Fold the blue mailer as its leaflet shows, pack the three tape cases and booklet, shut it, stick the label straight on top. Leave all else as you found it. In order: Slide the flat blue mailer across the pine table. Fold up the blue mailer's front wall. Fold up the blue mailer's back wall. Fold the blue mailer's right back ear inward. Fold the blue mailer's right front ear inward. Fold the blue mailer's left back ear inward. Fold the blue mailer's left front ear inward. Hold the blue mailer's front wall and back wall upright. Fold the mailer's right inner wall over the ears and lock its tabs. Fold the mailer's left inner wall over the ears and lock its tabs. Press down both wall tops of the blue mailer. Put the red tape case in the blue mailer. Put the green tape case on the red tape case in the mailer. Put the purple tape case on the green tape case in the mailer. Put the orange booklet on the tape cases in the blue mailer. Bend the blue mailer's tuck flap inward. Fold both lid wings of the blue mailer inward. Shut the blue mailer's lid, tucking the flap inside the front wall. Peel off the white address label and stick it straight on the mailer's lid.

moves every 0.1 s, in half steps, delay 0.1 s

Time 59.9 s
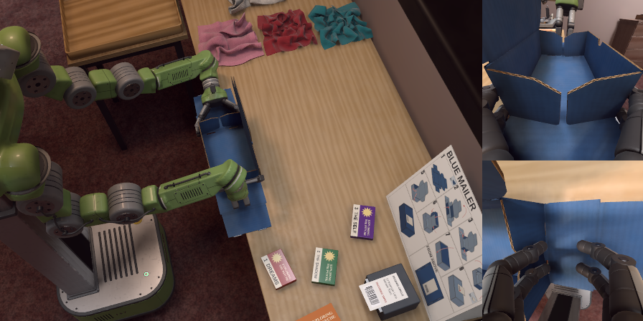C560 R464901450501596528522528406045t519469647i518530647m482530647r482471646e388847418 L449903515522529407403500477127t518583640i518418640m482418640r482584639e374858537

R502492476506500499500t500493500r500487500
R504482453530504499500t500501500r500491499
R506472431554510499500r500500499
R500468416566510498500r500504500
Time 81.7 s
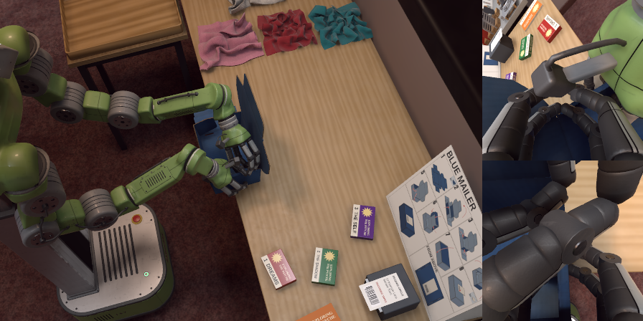C560 R464904461549587512523500403005t518490645i518511646m482512644r482490644e365858419 L474883461534568435420557518000t519505646i518492646m482492646r482504645e377853504

L500532500
L500536498
Rm500493497 L498534498m500508497r500506504
Ri500489495 L498530498
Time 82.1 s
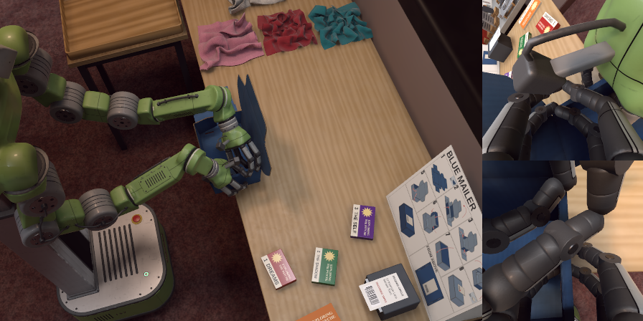C560 R464904461549587512523500403005t518490645i518511646m482512644r482490644e365858419 L474886462535568435421558518000t519505646i518492646m482486648r482496639e377854504

Lt500497498m500511496r500507505
Lt500496498i500505498m500512496r500507505
Li500505497m500513495r500506505
Rt500503499i500493497m500495498r500502500 Li500506497
Rt500501500i500498500m500499500r500501500
R500502500t500499500i500501500m500501500r500499500
Rt500499500i500501500m500502500r500498500 Lt500497498i500505498
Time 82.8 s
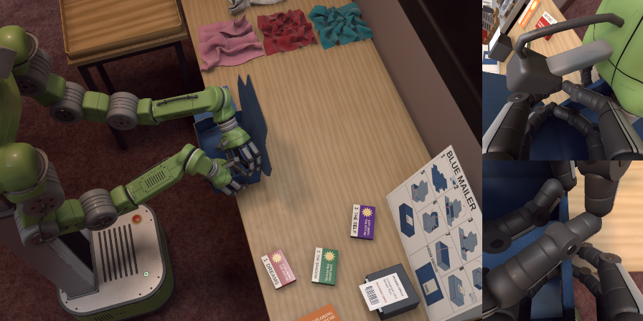C560 R464904461549586512523500403006t518490645i518512646m482512644r482490644e365858419 L474886462535568435421558518000t519505646i518493646m482486648r482495639e376855504

Rt500498499i500502499r500497500
Rt500497500i500502500m500502500r500496501 Lt500498498i500504498
Rt500491501i500509500m500508501r500490502
Rt500488501i500509500m500509501r500486503
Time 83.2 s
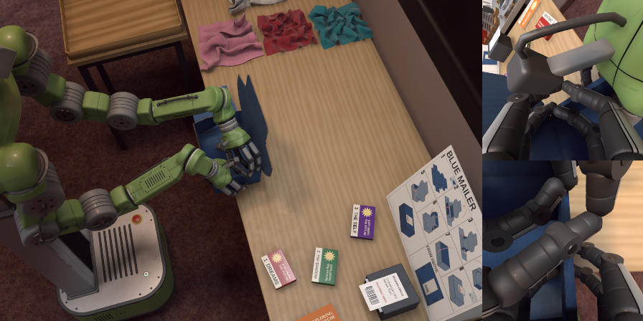C560 R464904461549586512524500403012t518487645i518515646m482515645r482489643e365858419 L474886462535568435421558518000t519505645i518493646m482485648r482495639e376855504

Rt500488501i500507500m500507501r500483503 Lm500514495r500506505
Rt500491501m500503501r500484503
Rr500485503
Rr500487503
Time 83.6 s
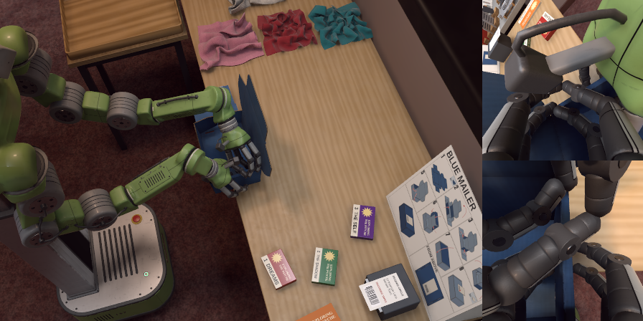C560 R464904461549586512524500403033t518473646i518523646m482523646r482478645e365858419 L474886462535568435421558518000t519505645i518493645m482485648r482495639e376855504

R502504500 Li500504498
Rt501501500 Lm500515495r500505505
R502504500t501502500r500490503 Lt500497499i500505498
Rt501503500r500491503 Lt500497498m500516494
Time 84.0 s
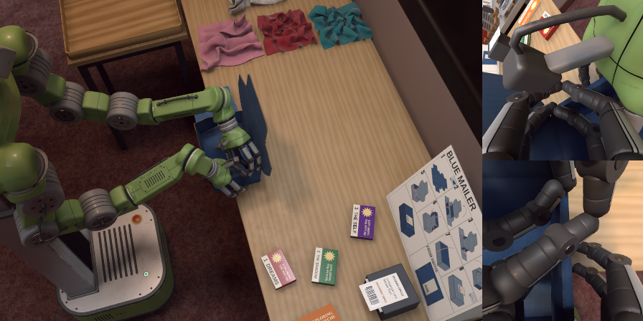C560 R464904461549586512524500403034t519473647i518523646m482523646r482475646e365858419 L474886462535568435421558518000t519505645i518493645m482485648r482495639e376855504

Rt500503500 Lt500496498r500504504
Rt500503500r500492503 Lm500517494
Rr500493503 Li500506497m500517493r500503503
Rt499504500i500497500m500497500r500496501 L500520498
R502504502t499505500i500495500m500496500r500498500 L500508498t500497498
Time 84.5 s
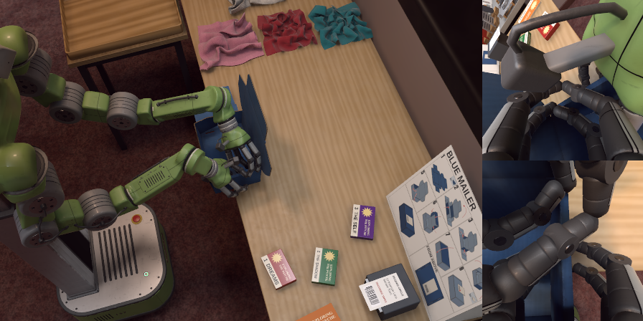C560 R464903461549586512524500403030t519477647i518523646m482523646r482474647e365858419 L474886462535568435421558518000t519505645i518493645m482485648r482495639e377855504

Rm500496500r500499500 L500494498i500504498m500516494r500504504
Rt500506497i500491497m500491497r500511497 L498482498t500499499i500503499m500514495r500505504
R500500498t500515494i500480491m500479491r500524492 L493476509t500500499i500501500m500511496r500505504
Rt500519491i500474486m500473487r500531487 L483480540t499500500m500508497r500503502
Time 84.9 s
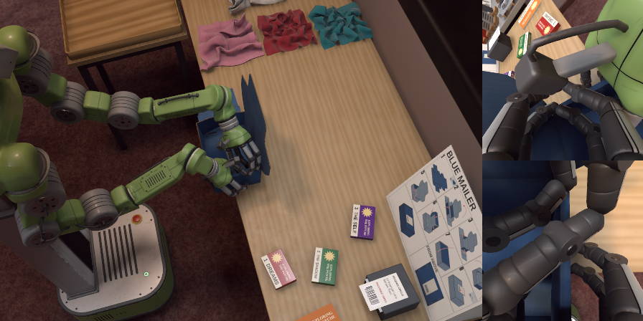C560 R464904461548587512524500403017t518483645i518516645m482516645r482479645e365858419 L474884462534568435420557518000t519506645i518493645m482490647r482501644e377854504

Rt500513494i500480490m500482491r500520492 L474486569t500505502i500495502m500501500r500504503
Rt500506499i500492498m500493498r500507499 L470490585i500498502m500502500r500503502
Rt500502500i500496500m500497500r500502501 L466488593t500502501i500499501r500502501
Rt500500501i500500501m500502502r500498502 L459484598t500499500i500502500r500500499
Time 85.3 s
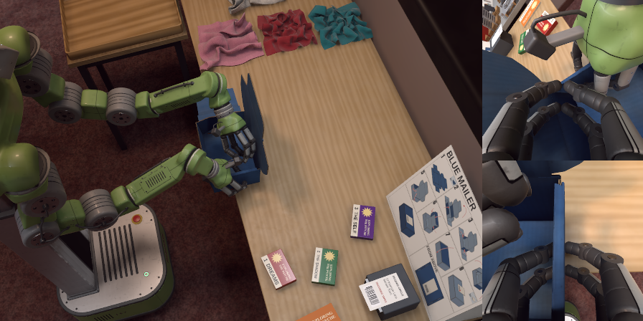C560 R464904461549587512524500403004t518489643i518509642m482509642r482488643e365858419 L470882474534568435420557518004t518510646i518490647m482491647r482506647e373855509

Rt500498501i500502501m500503502r500496502 L453480603t500498500i500504500r500499500
Rt500497501i500504501m500504502r500495502 L451478605t500498500m500502500r500499500
Rt500501500i500501501m500501501r500499501 L451482607494500505500t500496498i500508496m500509496r500491496
Rt500501500r500500501 L453494605481492516500t500485492i500522487m500524486r500476486
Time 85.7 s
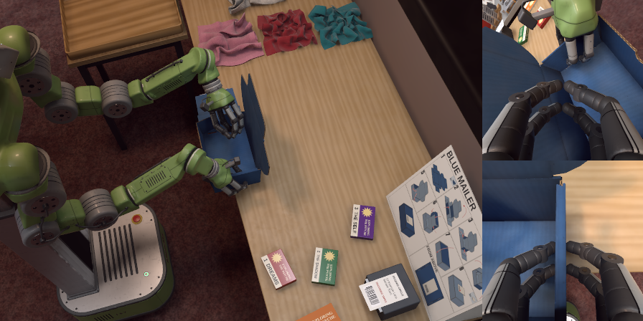C560 R464904461549587512524500403011t518485646i518513645m482513645r482484646e365858419 L460877499534568435420557517000t518508646i518493647m482493647r482507647e366854520

Ri500500501m500501500 L453506603468482529500t500476485i500533475m500535474r500465474
Rt500500501r500499500 L455518600456476544500t500480488i500529480m500531478r500469478
L458528596447474555500t500487493i500520488m500522487r500478487
Rt500499500m500501501 L464536586443476559500t500495497i500510495m500512494r500488494
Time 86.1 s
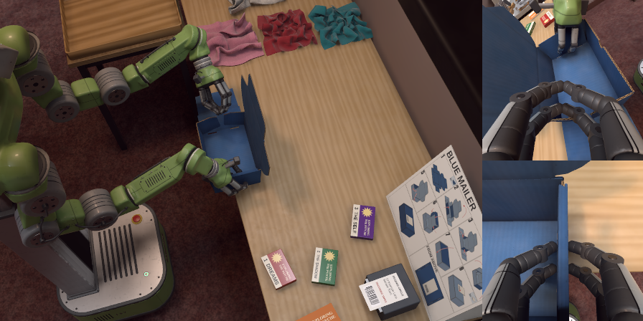C560 R464904461549587512524500403012t518486646i518514646m482514645r482484646e365858419 L451878519530559425409541496000t518506645i518496645m482495645r482505645e365851529

Ri500501500 L470542567451480555500t500502500i500499500m500501499r500498499
Rm500501501 L479552536473490533500t500503500i500499500m500500499r500499499
Rm500501500 L489562509493496513500i500499500r500499499
L497570488t500499499i500501499m500503498r500497498
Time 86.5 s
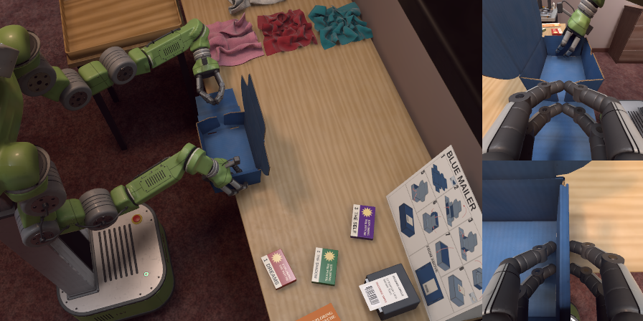C560 R464904461549587512524500403014t518485646i518515646m482515646r482483646e365858419 L445887533523540411403501476000t518509645i518494645m482493646r482506646e371844543

L502564480t500488494i500517491m500518490r500482490
L503536486t500478488i500529480m500530479r500470479
L500510496t500478486i500530478m500532476r500469476
L498500498t500485491i500521486m500523485r500477485
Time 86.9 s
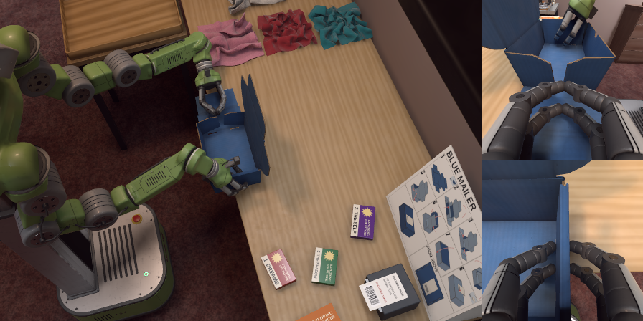C560 R464904461549587512524500403014t518485646i518515646m482515646r482482646e365858419 L445900531522540411403500475000t518507644i518497644m482495644r482505644e372849543

Lt500493495i500512493m500513492r500487492
Lt500500499i500502499m500503498r500497498
Lt500504501i500496502m500497501r500503501
L500498496
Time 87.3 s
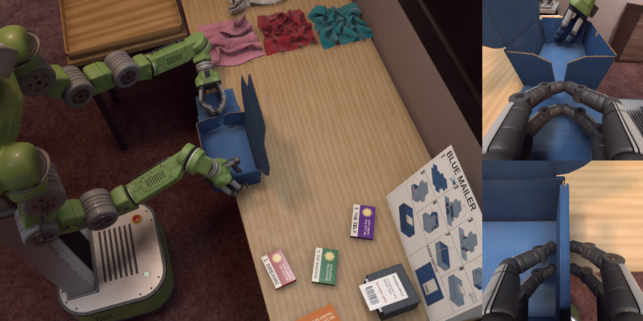C560 R464904461549587512524500403014t518485646i518515646m482515646r482482646e365858419 L445900531523541412403500475000t518508643i518496644m482494643r482506644e372849543

R500502496
Lt500493498i500509496m500510496r500490496
Lt500483492i500524486m500525486r500475486
Lt500476486i500532476m500533476r500467476
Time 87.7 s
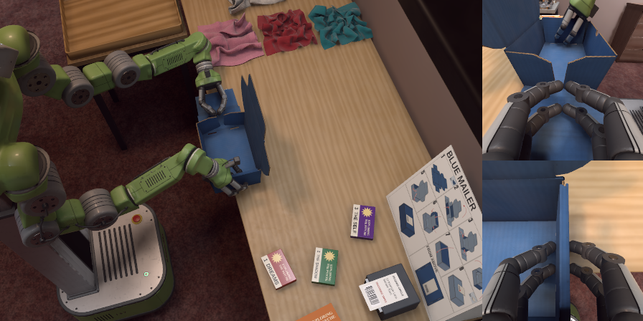C560 R464904461549586512524500403014t518484646i518515646m482515646r482482646e365858419 L445900531523541412403500475000t518509644i518494645m482493644r482507644e372849542

Lt500482490i500525483m500527482r500473482
Lt500490494i500516490m500518489r500482489
Lt500497498i500509495m500508496r500491495
Lt500531507i500476507m500474508r500524507
Lt500576500i500424502m500423501r500575501
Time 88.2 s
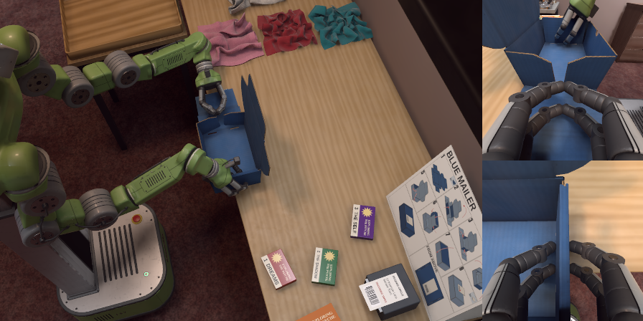C560 R464904461549587512523500403014t518484646i518515646m482515646r482482646e365858419 L445900531523541412403500475000t518508644i518496643m482494643r482506644e372849542

Lt500589486i500406488m500408487r500596484
Lt500564476r500574477
Lt500523485i500465481m500467481r500536479
Lt500509491i500484487m500484488r500513489
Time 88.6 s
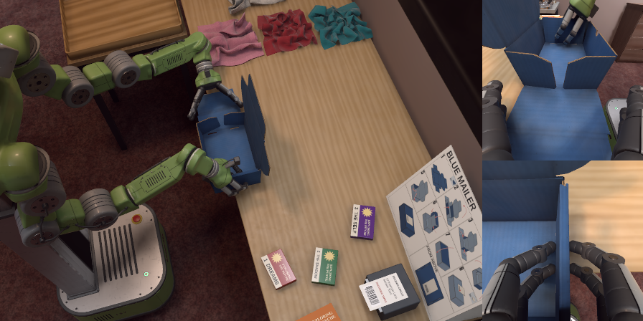C560 R464904461549587512523500403014t518484646i518515646m482515646r482482646e365858419 L445900531523541412403500475127t518600631i518404635m482403634r482599632e372849542

Lt500502497i500492493r500505496
Lt500503496m500497497r500501498
Li500498499m500498498
Lt500500499r500500501
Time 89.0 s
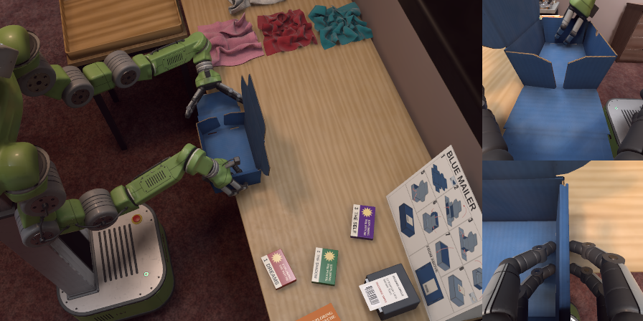C560 R464904461549587512523500403014t518484646i518515646m482515646r482482646e365858419 L445900531523541412403500475127t518602628i518397628m482398630r482603628e372849542

hold
L500498496t500499500i500501501m500498498
L506502479496502498500
L515508461492504497500
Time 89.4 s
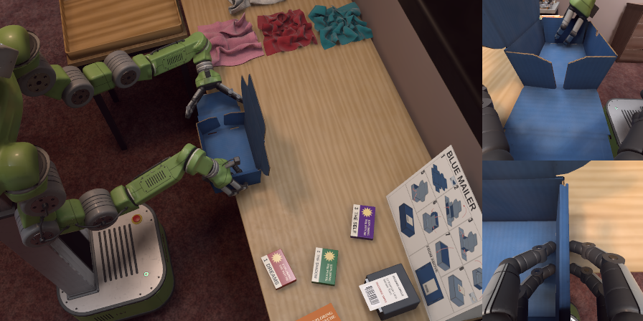C560 R464904461549586512523500403014t518484646i518515646m482515646r482482646e365858419 L446900529522540411403500476127t518602627i518397629m482396628r482603628e372850542

Re502498500 L518512452490504497500i500499498m500499499r500499500e521510490
L518512454490502497500
L514508459492502499500i500500499
L511504465494502499500i500499498
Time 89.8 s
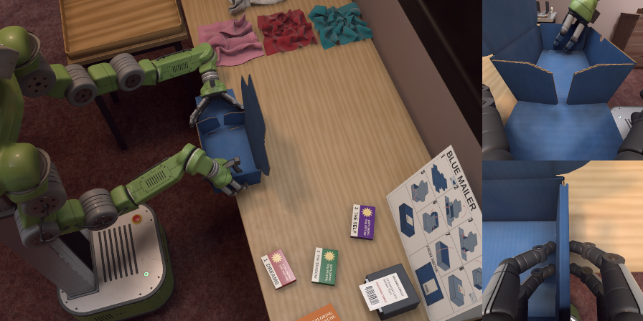C560 R464904461549587512523500403014t518484646i518515646m482515646r482482646e365857419 L449903520521533408402500478127t518601627i518399631m482397629r482601629e376851540

Re502498500 L507502469496500498500e503514488
L503502472496498498500
L500500480
Li500499498
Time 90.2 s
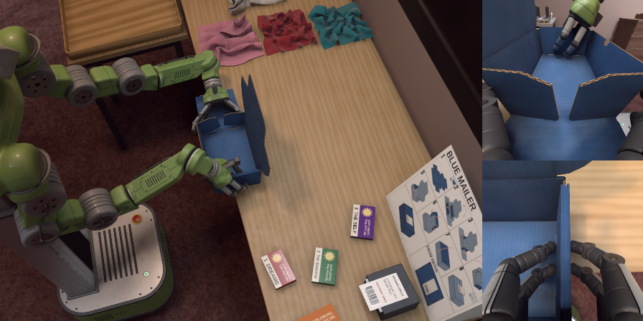C560 R464904461549587512523500403015t518485646i518515646m482515646r482483645e365857419 L451903514521529407402500478127t518601627i518401632m482397629r482601630e377853538

Rt500497500i500503500m500502500r500499501 Li500498497
Rt500497501 Li500497496
Ri500503501r500498502 L498498498500502500500t500497502i500495494m500504502r500497502
Ri500501500r500497502 Lt500492506i500496495m500510505r500491505
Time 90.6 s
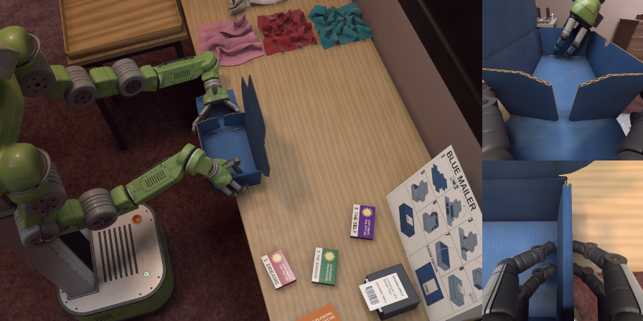C560 R464904461549587512523500403020t518482647i518518646m482517646r482484645e365857419 L451904514521529407403500478127t518601627i518401632m482397629r482601630e376854537

L500498496t500488509i500497496m500513507r500487508
Ri500499500r500496502 Lt500489509r500487509
Lt500488509m500506503r500488508
Lt500502498m500509506r500489508
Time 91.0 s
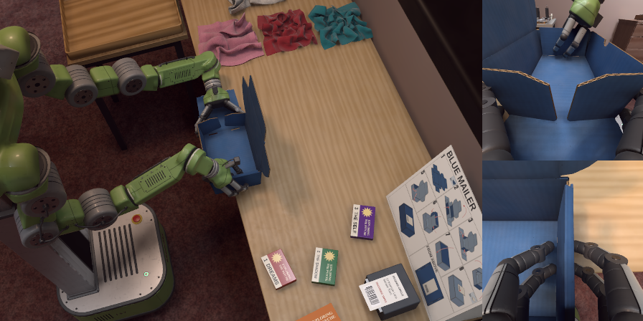C560 R464904461549587512524500403021t518482647i518519647m482518646r482483646e365857419 L451904514521529407402500478127t518591635i518400632m482410637r482588638e377853537

Rr500496502 Lt500501499i500498498m500509506r500499501
Lt500493503i500510506m500512505r500487505
Lt500479509i500522512m500528509r500468509
Rr500495502 L498498496t500471511i500534516m500543510r500453510
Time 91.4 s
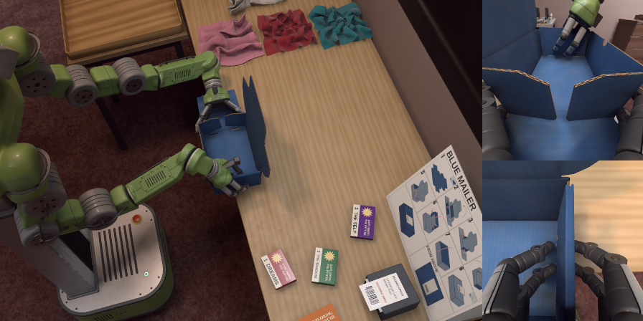C560 R464904461549587512524500403021t518482647i518519647m482518646r482483647e365857419 L451903514521529407402500478127t518583639i518408637m482415639r482583641e377853537

Rr500495501 Li500529512m500545510r500453510
Rr500495501 Lt500481507i500524510m500547510r500454509
Li500523509m500548510
R498502500i500498499r500495501 Li500522509r500453509
L499498494i500521509m500547510
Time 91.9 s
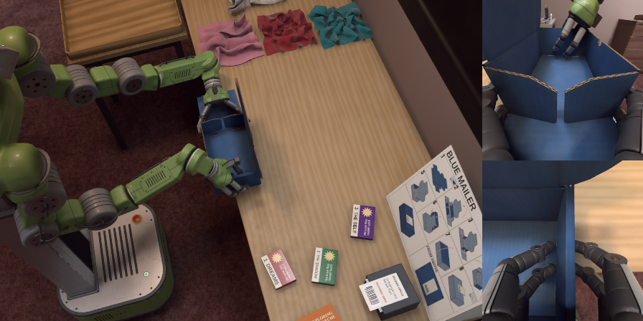C560 R464904461549587512523500403021t518482647i518519647m482518646r482482646e365857419 L451903514521529407402500479127t518581641i518413639m482415639r482581642e377853538

hold
Lt500482506i500520509m500546511r500454509
hold
Lt500483505i500519508m500547510r500453508
Rr500496502 Lm500549510
Ri500497500r500497502 L501498494
Ri500497500m500499501 Li500518508
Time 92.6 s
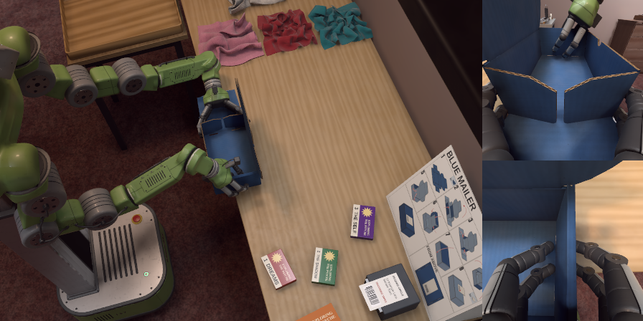C560 R464904460549587512523500403021t518482647i518519647m482518646r482481646e365857419 L451903514520529406402500479127t518580641i518412638m482415639r482581642e377853537

Ri500496499
R500502500 Lt500484505i500517508
R508502501
R520500502500502500500m500498499 L500500496i500516507m500551510r500452508
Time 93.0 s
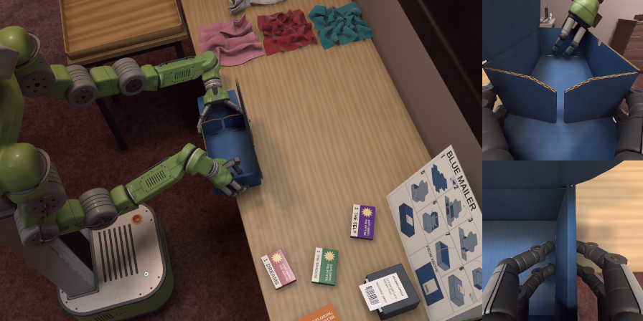C560 R465904460549587512523500403021t518481647i518519647m482519648r482482647e365857419 L451903514521529407402500478127t518580641i518412638m482415639r482580642e377853537

R528498501r500497501 Lt500485505r500451508
R530498501500504500500i500496499
R528496501i500497499m500499499 Li500515507m500553510r500452508
R526496500500502498500m500500499
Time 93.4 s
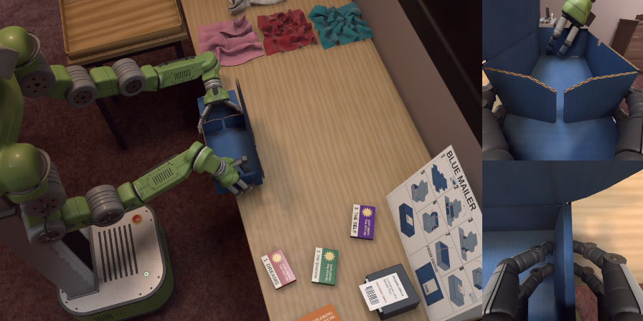C560 R470903461548587510521500402019t518481647i518517646m482517647r482479648e370856421 L451903514521529407403500478127t518580641i518412638m482415639r482580642e377853537

R516496501m500501500r500501499
R504496500i500501501r500502499 Lt500486505i500514507m500555510
R500496498i500502501r500503499
Ri500502501r500503499
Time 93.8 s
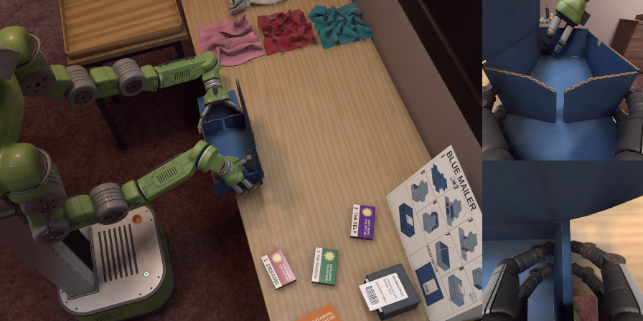C560 R474903461549587510521500402019t518481647i518516646m482518646r482479647e373855422 L451903514521529407402500478127t518580641i518412638m482415639r482580642e377853537

Rt500503500i500498500m500498500r500502499 Lt500487504i500512506m500556510r500451508
Rt500506500i500495500m500495500
Lm500558510
Rt500501499i500498500m500495500
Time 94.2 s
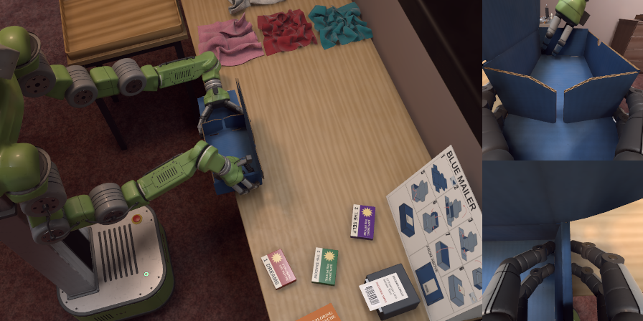C560 R474903461549587510521500402014t518484647i518515647m482515647r482480647e373855422 L451903513521529407402500478127t518580641i518412638m482415639r482580642e377853537

Rt500506497i500494497m500495498r500506498
Rt500516493i500479490m500480491r500521492 Lt500488504i500510505m500559509r500450508
Rt500526487i500467481m500468481r500533483
Rt500526485i500464477m500465477r500532481
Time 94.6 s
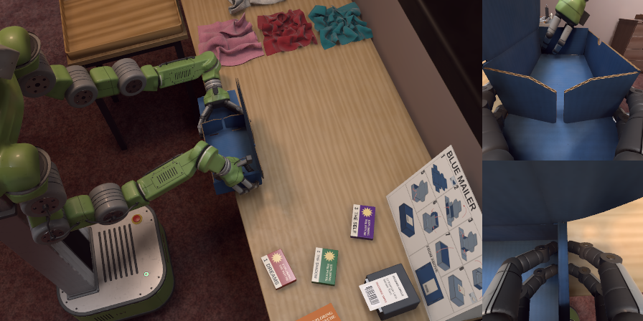C560 R474903461549587510521499402004t518490645i518510645m482510645r482489644e373855422 L451903514521529407402500478127t518580641i518411638m482415639r482580642e377853537

Rt501523486m500467479r500527484 Li500509505r500449508
Ri500467479
hold
Rt500523487 Lt500489504m500559510
Lr500448508
hold
hold
Lr500447508
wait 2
R496494502499500492500t500520489i500470482m500471483r500523487
R496492502497500486500t500516492i500476487m500477487r500517491 L498498496
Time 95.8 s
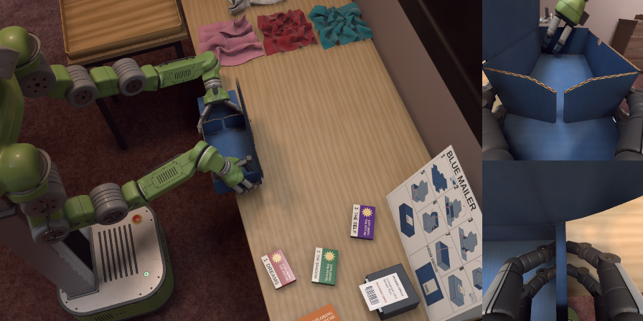C560 R474903461551586509521498402003t518491645i518509645m482509644r482490643e372856422 L451903514521529407402500478127t518580640i518411638m482415639r482580642e377853537

R496492502496498482500t500513494i500480490m500481490r500513494 Lr500446508
R496494500496498482500t500511495i500482492m500484493r500510496
R498502500499500488500t500510495i500484492m500486494r500508497
R498510500499500494500t500509496i500486493m500489495r500507498
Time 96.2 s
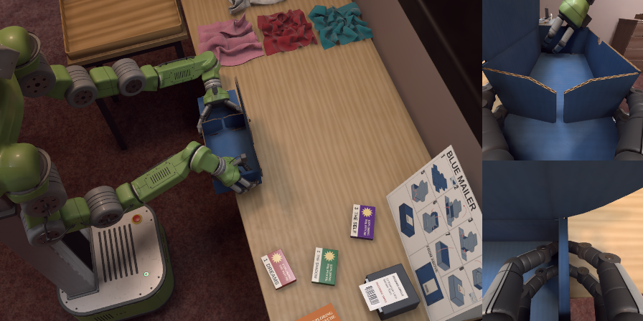C560 R474902461559581507521493403004t518490646i518510646m482509644r482489643e368858421 L451903514521529407402501478127t518580640i518411637m482415639r482580642e377853537

R498514500t500508496i500487493m500490496r500506498
R498516500i500487494r500505499
R498518500t500507497m500491497
R498524500m500492497 Lr500446508
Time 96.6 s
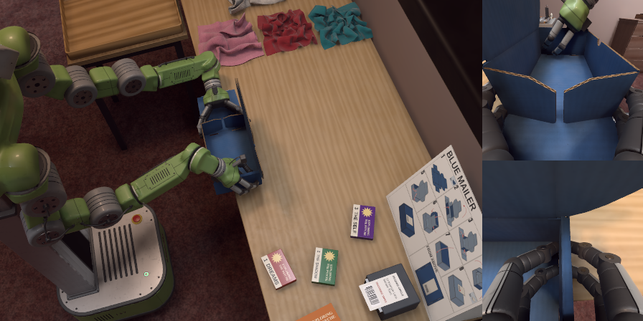C560 R474904461560580507521493403004t518490645i518511646m482509644r482489644e368859421 L451903514521529407402500478127t518580641i518411637m482414639r482580642e377854537

Rt500506497i500487494r500504499
Ri500489495r500506498
Lr500445507
hold
R496520498t500505498i500492496m500494498r500504499 Lt500492503i500507504m500545511r500459509
R498510498t500501500i500497499m500498500r500501500 Lt500497501i500502501m500514506r500487505
R498498498t500499500i500501500m500501500r500499500 Lt500501500i500499500m500499500r500501500
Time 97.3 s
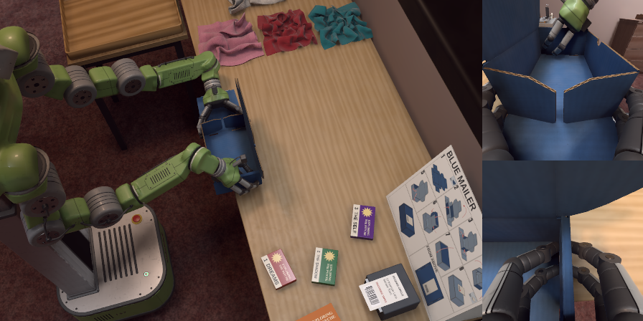C560 R474904461559580507521493403005t518490645i518511646m482510644r482489643e368859421 L451903514521530407402500478127t518580641i518411637m482414639r482580642e377854537

R498492498502498496500 L502498496t500501499i500499499m500499499r500501499
R500490500 L501498494t500502499i500498499m500498499r500501499
R498488498 L499498494t500502498i500498498m500498498r500501499
R498490498500500498500i500498499m500498499 L499496494
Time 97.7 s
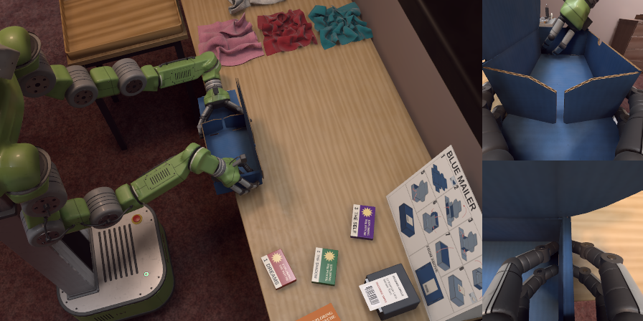C560 R474903461560580508522493403009t518489646i518514646m482512645r482487644e368859421 L452904513521529407402500478127t518582639i518409636m482412637r482583641e377853537

R498494498i500497499
Rm500497499r500502499 Lt500499500m500501500
Ri500497499
Ri500497499m500497499r500503499
Rt500501499m500496499 Lt500509496i500499499m500498499r500503498
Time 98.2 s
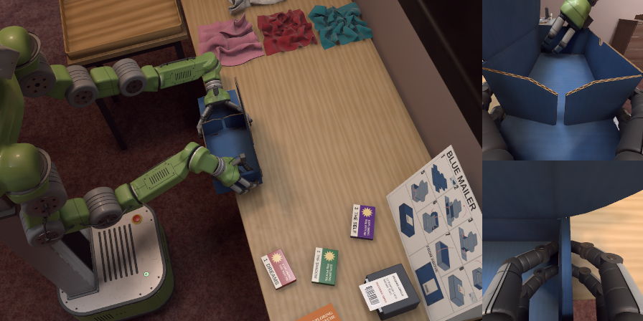C560 R474902461560580508522493403008t518489646i518513646m482512645r482487644e367858421 L452903513521529407402500478127t518583638i518407635m482412637r482584640e377853537

Rt500502499i500496499 Lt500506498i500503502m500502502r500497502
R498496500 Lt500501501i500508505m500508505r500495502
Rr500503499 Lt500494504i500512507m500512506r500491504
Lt500502499i500500499m500497498r500507495
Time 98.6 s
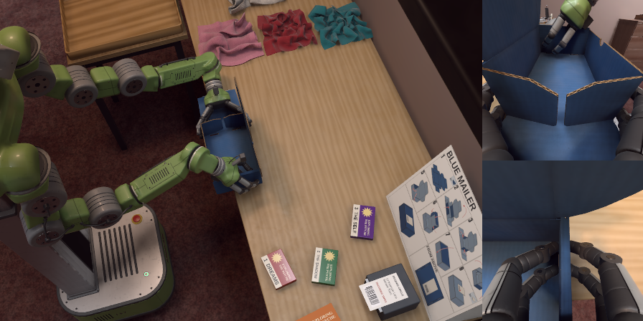C560 R474901461560580508522493403007t518489645i518512646m482511645r482487644e367858421 L452903513521529407402500478127t518587637i518411637m482413638r482584640e377853537

Ri500496499m500496498r500503499 Lt500504498m500495497r500509495
L498498496500500500500t500505497i500496497m500494496r500509494
R498498498 Lt500502499i500498499m500497498r500504498
L498498498m500499500r500499500
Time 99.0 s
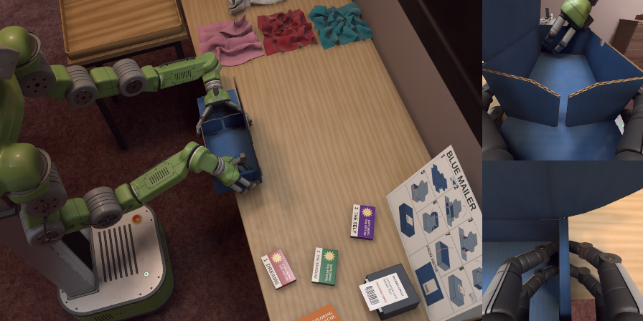C560 R474901461560580508522493403007t518489645i518511646m482510644r482487644e367858421 L452903513521529407402500478127t518591636i518409635m482409635r482592635e377853537

R498500498500500504500t500495500i500504499m500503499r500497500 Lm500501500r500498501
R500504500501500508500t500493501i500507500m500506501r500493502 Lm500501501
R500506500503500510500t500491501i500508499m500508501r500490502
R500508498503500512500t500495501i500506500m500508502r500491502
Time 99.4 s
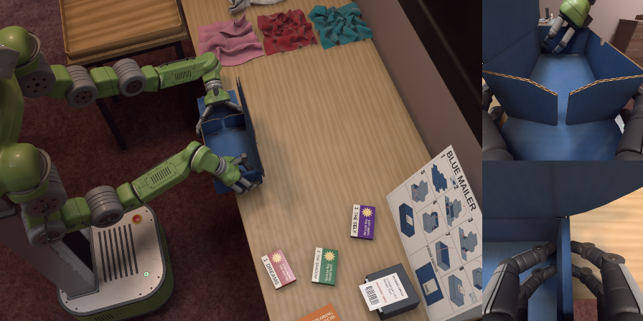C560 R474903461556582508522495403019t518482646i518517646m482516645r482480645e369857422 L452903513521529407402500478127t518591635i518409635m482409636r482591635e377853537

R500504498501500510500i500503501r500493502
Rm500502501r500495501 Lt500499501i500501501
Rm500500501r500497501
Rt500503499i500497499m500497499r500505499
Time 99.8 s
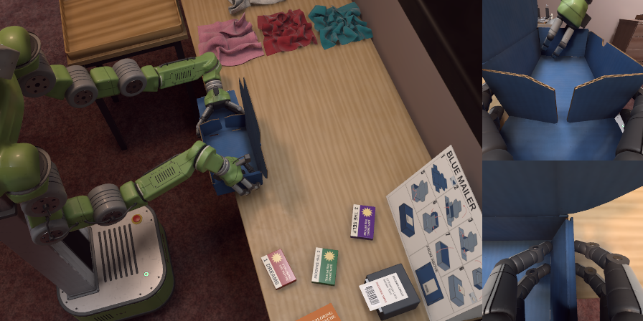C560 R474903461553585509522496403024t518480646i518520646m482520646r482474647e371856422 L452903513521529407402500478127t518591636i518409635m482409636r482591635e377853537

Rt500507498i500491497m500492497r500511497 Li500502501
Rt500505499i500494498m500494498r500509498
R500500498 Li500502501
Rt500501500i500497499 Lt500499500
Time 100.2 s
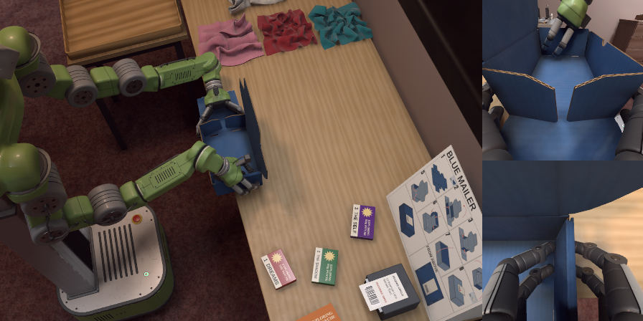C560 R474903461552585509522496403016t518484645i518516645m482515644r482481645e371856422 L452903513521529407402500478127t518591636i518409636m482409636r482591635e377853537

Ri500498500
Ri500497499
Rt500505498i500492497m500493498r500508497 L499498494t500499501i500502501
Rt500509497i500486495m500487496r500514496 L499498492
Rt500508497i500486495r500513496 L499498492
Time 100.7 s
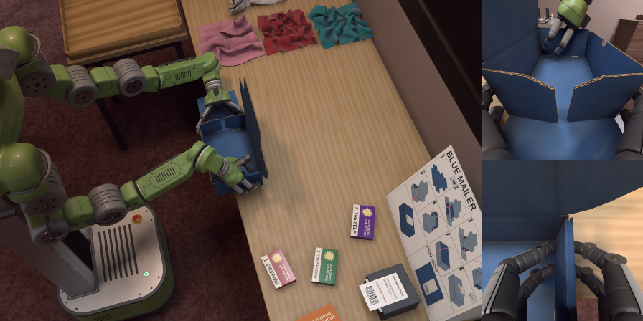C560 R474903461552585509522496403014t518485645i518515645m482515644r482482645e371856422 L452903512521529407402500478127t518591635i518409636m482409636r482591635e377853537

Rt500507497i500486494m500487495r500510496
Rt500507497i500486494m500487494r500509496 Lt501497502
Rt500508496r500509496 Lt501496502
Li500503502
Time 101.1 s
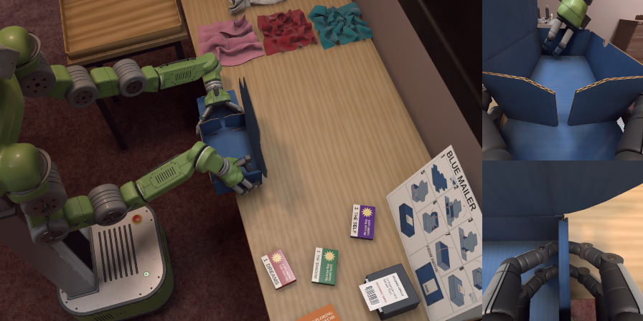C560 R474904461552585508522496403004t518490644i518510643m482509643r482489643e371856422 L452903512521529407402500478127t519592635i518409635m482409636r482591635e377853536

hold
Lt500496502
Rt500507497 Lt500496503
Li500503503
Li500504503
Rt500506497i500489495m500490495r500508497 Lt500499501i500502501m500502501r500499501
Rt500505498i500491496m500492496r500505498 Lt500498501m500504502r500498501
R498498500t500504498i500492497m500493497r500504499 Lt500494503i500507504m500509505r500493504
Rt500503499i500494498m500494498r500503499 L500498496t500490505i500511506m500513506r500488506
R498500500t500502499m500495498r500502499 Li500512506
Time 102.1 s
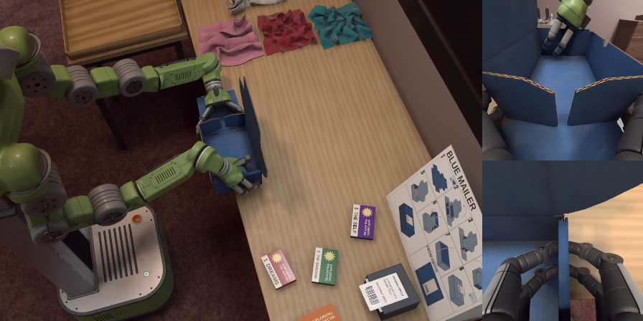C560 R474904460552585508522496403005t518489644i518510644m482510643r482488644e371857422 L452903512521529407402500478127t519590635i518409635m482413638r482587637e377853536

Ri500495498m500496498 Li500511506m500510505
Rr500501499
hold
Rt500502499i500495498r500501500
Rm500496499
R494500501499500492500i500496498
R492504501499500484500m500497499
